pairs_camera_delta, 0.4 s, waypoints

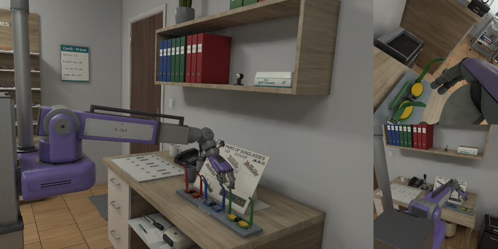R 173 262 1252, 9 97 24, 54 15 -82, 54, tips 15 13 122, 24 82 123, 7 82 123, -9 31 78, -18 32 70. Base. Camera 618, 4 -99 -15

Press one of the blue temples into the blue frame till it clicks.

position x=+2 y=+2 z=+13 rotation rx=-0.3 ry=-0.2 rz=-0.1 grip=+1 thumb thumb_x=+0 thumb_y=+0 thumb_z=+0 index index_x=+0 index_y=+0 index_z=+0 middle middle_x=+0 middle_y=+0 middle_z=+0 ring ring_x=+0 ring_y=+0 ring_z=-1 little little_x=+0 little_y=+1 little_z=+0 | base forward=+0 left=+0 turn_left=+0.0
